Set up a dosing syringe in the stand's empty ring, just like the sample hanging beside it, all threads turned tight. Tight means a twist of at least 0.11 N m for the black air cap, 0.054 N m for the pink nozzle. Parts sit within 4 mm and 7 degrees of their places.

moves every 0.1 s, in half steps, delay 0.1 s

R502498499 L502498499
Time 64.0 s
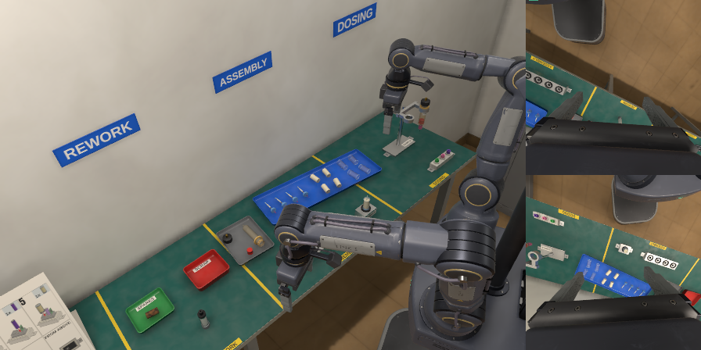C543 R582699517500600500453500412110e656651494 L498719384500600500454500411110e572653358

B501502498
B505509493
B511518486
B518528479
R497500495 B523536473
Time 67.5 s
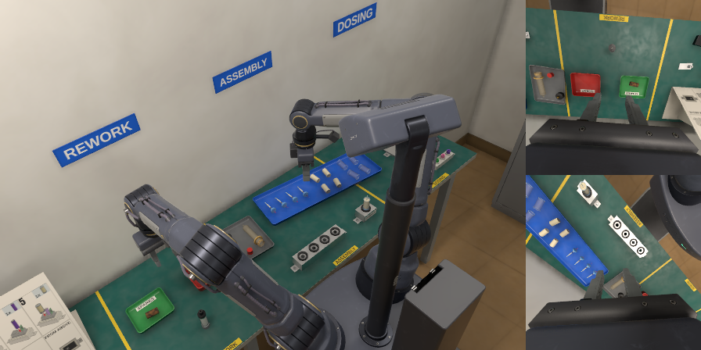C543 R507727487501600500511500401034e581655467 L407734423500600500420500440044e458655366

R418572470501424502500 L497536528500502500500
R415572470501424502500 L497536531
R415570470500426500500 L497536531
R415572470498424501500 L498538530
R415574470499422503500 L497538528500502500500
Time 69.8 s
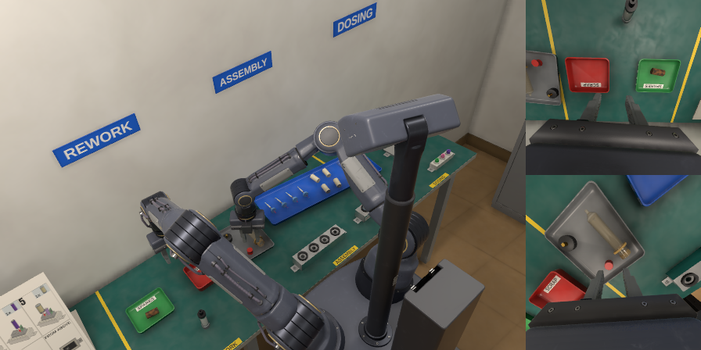C543 R461779471500600500600500497034e531688488 L404759442500600500418500443044e445665385

hold
R499506498500494500500
R495514496500488500500
R491526497500482500500
R488534496500478500500
R491538497500480500500
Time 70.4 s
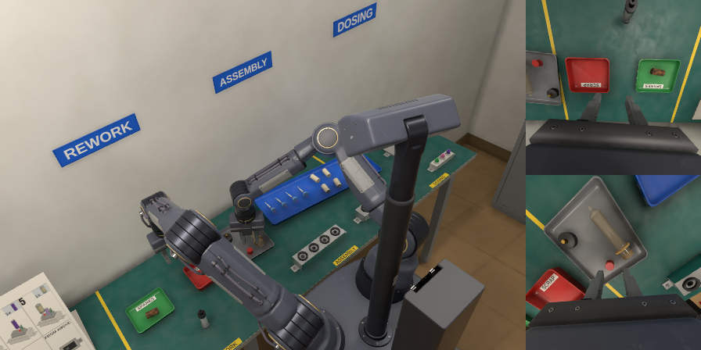C543 R459784471500600500600500508034e528692489 L404759442500600500418500443044e445665385

R495536496500486500500
R499532498
R502528499
R503520501
R503514501
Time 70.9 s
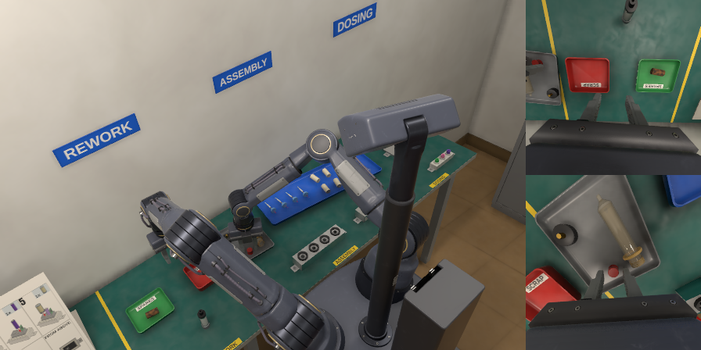C543 R458792471501600500599499514034e525696489 L404759442500600500418500443044e445665385

R502504499501500502500
R502500499
hold
R503498501500500500481
hold
hold
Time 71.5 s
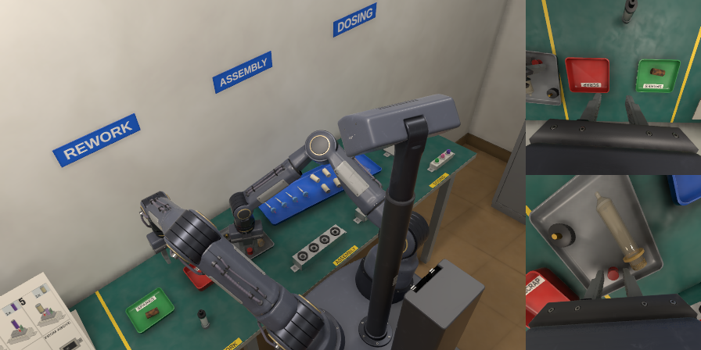C543 R458793471500600500599500514034e525696489 L404759442500600500418500443044e445665385

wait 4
R502498499500500500494
hold
hold
R502486499
R503470501e509492503
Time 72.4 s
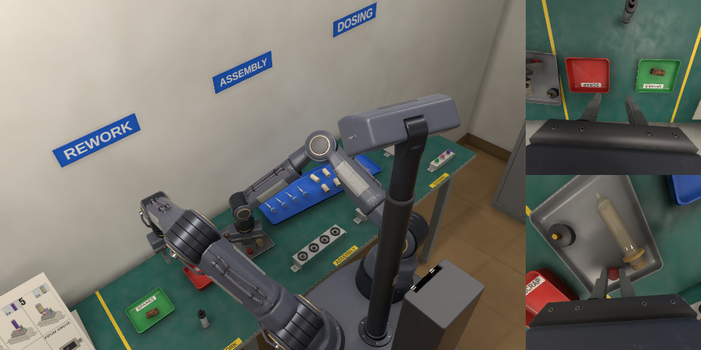C543 R458793471500600500599500514019e525696489 L404759442500600500418500443044e445665385

R504444502500496500500e519480504
R511424505500492500500 L503498501
R520404513500488500500 L512502507
R532396522500482500500 L522504515
R546394534500474500500 L539510527
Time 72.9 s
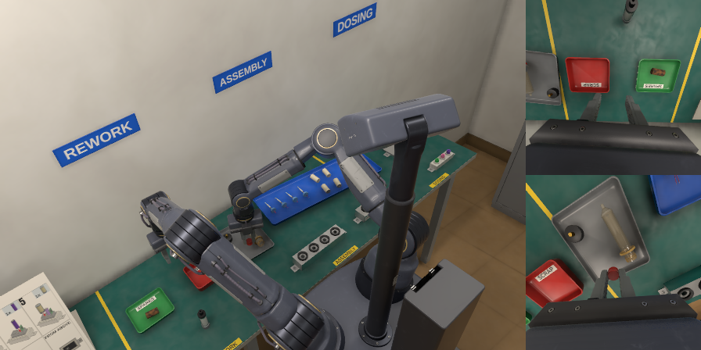C543 R460775472500600500598500520019e533687489 L406759443500600500418500443044e445665386

R556398542500470500500 L554514539499498498497
R564404546499470498500 L571520549
R565408548499470498500 L578524556
R570412552500468500500e581472506 L583524560499500498500
R574416554500468500500 L586524561
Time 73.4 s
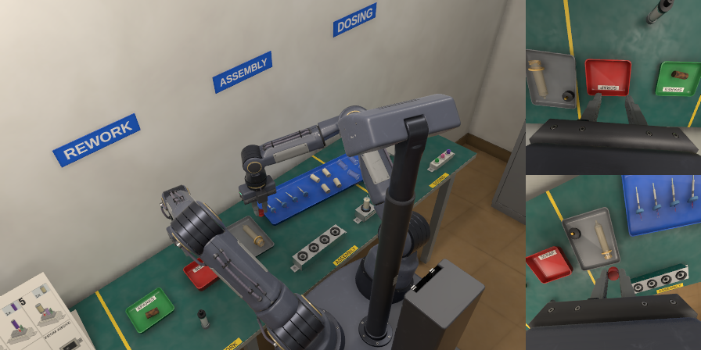C543 R475750484500600500589500545019e554676491 L421764455501600499419500442041e448666395

R577426559500468500500 L583524560499498498500
R580434560499470498500 L582524559499498498500
R575444556500472500500 L582524559
R565454548500476500500 L582526559499500498497
R546468534500484500500 L579526558499498498500
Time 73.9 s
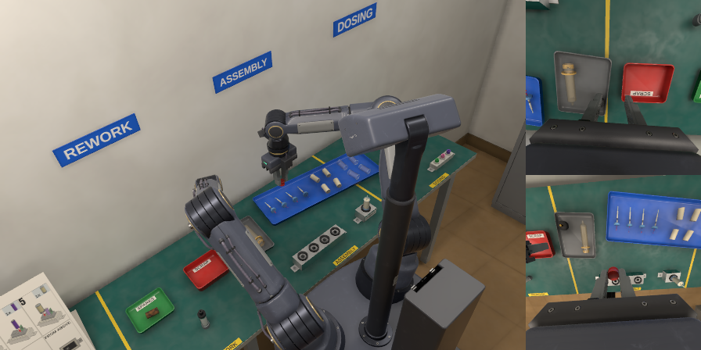C543 R494733499499600500574501567019e574670489 L442771471502600497419500441041e454670409

R530478521499490498500 L579526558499498498500
R515488509502494499500 L570530552499500498500
L559534542499500498500
L543538529
L528536517
